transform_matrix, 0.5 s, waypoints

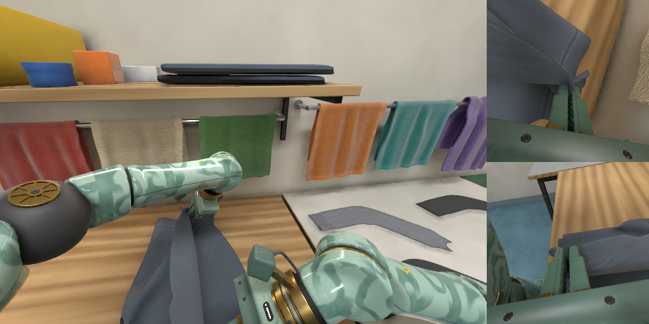R 361 34 143, -15 86 -48, 98 19 4, 7. L 717 103 89, 36 48 -80, 85 18 49, 4. Base. Head -5 25. Camera 252 -8 459, 90 -8 -42, -9 -100 0
right matrix: -0.125 0.982 -0.145 0.361 0.466 0.187 0.865 0.034 0.876 0.040 -0.481 0.143; gripper: 0.007
left matrix: -0.379 0.852 0.360 0.717 0.859 0.179 0.480 0.103 0.345 0.491 -0.800 0.089; gripper: 0.004
base: 0.000 0.000 0.000
head: -0.088 0.437

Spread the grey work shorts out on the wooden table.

right matrix: -0.128 0.982 -0.141 0.367 0.512 0.187 0.838 -0.013 0.849 0.036 -0.527 0.120; gripper: 0.005
left matrix: -0.377 0.851 0.367 0.720 0.878 0.202 0.434 0.083 0.295 0.486 -0.823 0.077; gripper: 0.002
